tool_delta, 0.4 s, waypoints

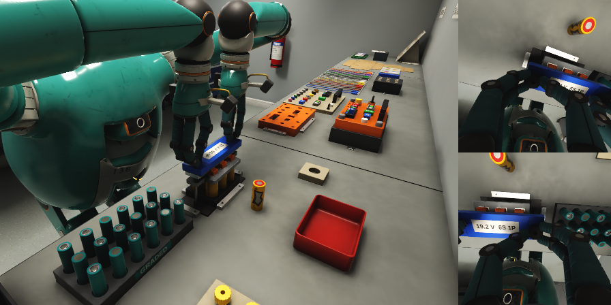R -56 257 465, 0 100 1, -41 1 -91, 12, tips 0 -16 144, 12 15 145, -12 11 145. L 15 257 580, 0 100 -1, -27 -1 -96, 12, tips 0 15 145, 12 -14 146, -12 -15 146. Base. Camera 383, 2 47 88, 100 -4 0

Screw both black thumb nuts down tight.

R501502499499500610488t500529484i500478490m500481491 L500498500501501609488t500473485i500520491m500520491 B500500500
